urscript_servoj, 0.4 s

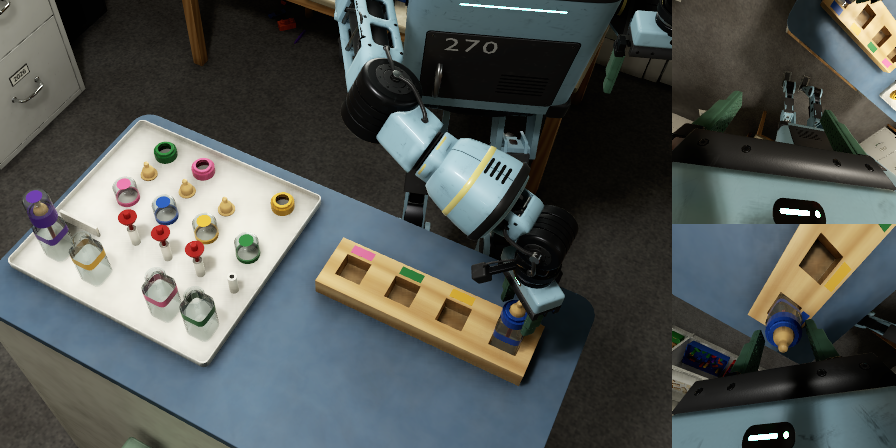R joints 110 -5 -112 62 102 -72 128, 519 60 913, 0 0 -100, -89 -46 0, 58. L joints 132 53 -71 134 127 -105 89, 273 207 1197, 0 0 -100, 0 -100 0, 110. Torso joints 470. Base. Camera 1187 -163 2019, -59 -7 -81, -12 99 0
servoj([1.9284, -0.0932, -1.9527, 1.0894, 1.7882, -1.2530, 2.2288]) # right
rq_move(121) # right
servoj([2.2982, 0.9169, -1.2467, 2.3352, 2.2189, -1.8301, 1.5486]) # left
rq_move(0) # left
set_torso([0.470])
set_base([0.000, 0.000, 0.0000])

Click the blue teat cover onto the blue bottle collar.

servoj([2.0102, -0.0305, -1.8949, 1.1829, 1.8089, -1.3193, 2.2446]) # right
rq_move(111) # right
servoj([2.2982, 0.9146, -1.2475, 2.3345, 2.2185, -1.8297, 1.5498]) # left
set_base([0.000, 0.000, -0.0001])
